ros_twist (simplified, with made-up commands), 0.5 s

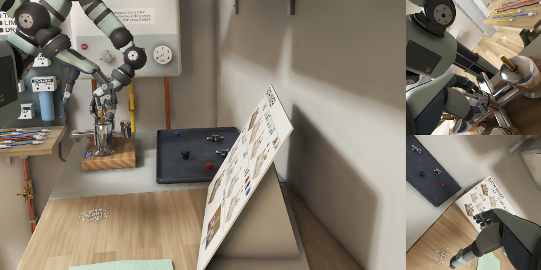R 402 -211 248, 0 0 -100, 100 0 0, 81, tips 13 -10 103, 18 89 104, 3 90 105, -11 90 102. L 349 172 128, -3 -7 -100, 94 32 -5, 32, tips 13 -17 104, 21 -62 105, 5 -62 105, -8 -34 50. Base. Camera 663 -1212 433, -1 97 -26, 100 0 -2

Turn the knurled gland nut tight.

right_twist: {linear: {x: 0.000, y: 0.001, z: 0.000}, angular: {x: 0.00, y: 0.00, z: 0.00}}
right_gripper: {position: 0.081}
right_thumb: {thumb_x: 0.000, thumb_y: 0.000, thumb_z: 0.000}
right_index: {index_x: 0.000, index_y: 0.000, index_z: 0.000}
right_middle: {middle_x: 0.000, middle_y: 0.000, middle_z: 0.000}
right_ring: {ring_x: 0.000, ring_y: 0.000, ring_z: 0.000}
left_twist: {linear: {x: -0.001, y: 0.000, z: -0.001}, angular: {x: 0.02, y: 0.05, z: 0.74}}
left_gripper: {position: 0.035}
left_thumb: {thumb_x: 0.001, thumb_y: 0.003, thumb_z: 0.000}
left_index: {index_x: -0.001, index_y: -0.003, index_z: 0.000}
left_middle: {middle_x: 0.000, middle_y: 0.000, middle_z: 0.000}
left_ring: {ring_x: 0.000, ring_y: 0.002, ring_z: 0.004}
cmd_vel: {linear: {x: 0.000, y: 0.000}, angular: {z: 0.000}}
